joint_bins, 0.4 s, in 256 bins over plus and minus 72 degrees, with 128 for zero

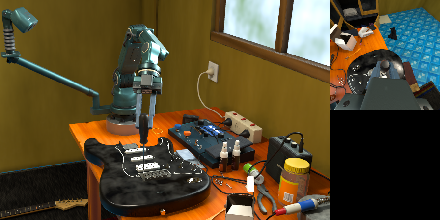R joints -2 28 79 -29 40 46, 457 -96 924, 57 -30 -76, -46 -89 0, 23. Camera 1474 -485 1359, -86 38 -34, 40 92 3

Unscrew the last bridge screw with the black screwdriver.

142 129 118 174 131 56 0
